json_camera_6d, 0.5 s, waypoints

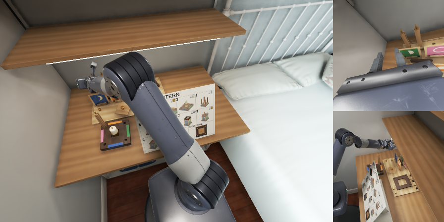R -440 -163 757, -65 -23 73, 76 -27 59, 34. Base. Camera 735, 0 -60 -80
{"arm": {"position": [-0.440, -0.163, 0.757], "rotation": [-0.059, -0.935, -0.351, 0.759, -0.270, 0.593], "gripper": 0.034}, "base": [0.000, 0.000, 0.000]}

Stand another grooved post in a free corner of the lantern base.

{"arm": {"position": [-0.320, -0.236, 0.890], "rotation": [-0.201, -0.966, -0.164, 0.939, -0.238, 0.247], "gripper": 0.034}, "base": [0.000, 0.000, -0.001]}
